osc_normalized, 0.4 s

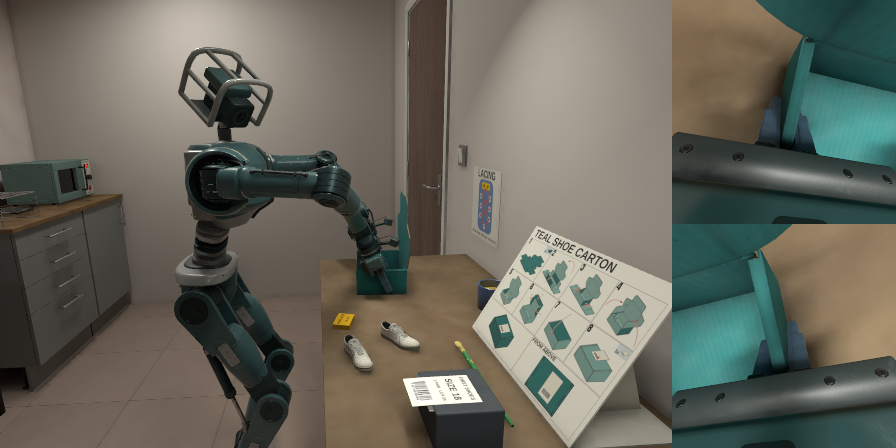R 512 -113 23, 41 -4 -91, -10 -99 -1, 9. L 536 96 29, 43 -4 -90, -10 -100 0, 9. Base. Camera 296 -1334 507, 5 97 -22, 100 -6 -3

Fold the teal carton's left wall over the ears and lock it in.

[0.000, 0.000, 0.000, 0.000, 0.000, 0.000, 1.00, 0.000, 0.000, -0.077, 0.005, 0.003, -0.001, 0.86, 0.000, 0.000, 0.000]
